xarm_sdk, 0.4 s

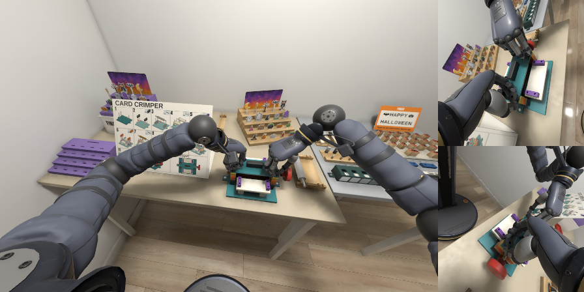R 493 -97 113, 1 0 -100, -41 91 0, 17, tips 16 30 123, 24 63 125, 6 62 124, -9 40 58, -21 40 53. L 476 53 114, -1 0 -100, -75 66 1, 17, tips 13 -31 124, 24 -63 125, 6 -62 123, -10 -40 59, -22 -41 53. Base. Camera 131 21 521, 72 18 -67, 25 -97 0
right.set_servo_cartesian([493.1, -97.1, 113.0, -179.8, 0.3, -156.0])
right.set_gripper_position(150)
right.move_thumb(16.0, 30.5, 123.5)
right.move_index(24.5, 63.0, 124.8)
right.move_middle(6.3, 61.9, 123.6)
right.move_ring(-9.4, 40.0, 58.3)
right.move_little(-21.1, 39.9, 53.1)
left.set_servo_cartesian([475.8, 53.0, 113.7, 179.6, -0.2, -131.6])
left.set_gripper_position(147)
left.move_thumb(13.3, -30.7, 123.6)
left.move_index(23.5, -62.6, 125.2)
left.move_middle(6.4, -62.0, 123.5)
left.move_ring(-9.8, -40.3, 59.0)
left.move_little(-21.6, -40.7, 53.5)
base.move(0.0, 0.0, 0.0)

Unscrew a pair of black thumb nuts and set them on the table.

right.set_servo_cartesian([493.1, -96.1, 114.3, -180.1, 0.1, -122.3])
right.set_gripper_position(209)
right.move_thumb(15.5, 26.4, 123.9)
right.move_index(24.5, 67.0, 125.2)
right.move_middle(6.4, 65.8, 124.0)
right.move_ring(-9.4, 40.0, 60.3)
right.move_little(-21.0, 40.8, 53.7)
left.set_servo_cartesian([476.4, 52.0, 114.6, 180.1, -0.1, -98.0])
left.set_gripper_position(201)
left.move_thumb(13.8, -27.4, 123.9)
left.move_index(23.5, -67.1, 125.3)
left.move_middle(6.4, -65.6, 123.7)
left.move_ring(-9.9, -40.3, 60.0)
left.move_little(-21.6, -39.7, 54.5)
base.move(-0.1, 0.0, 0.0)
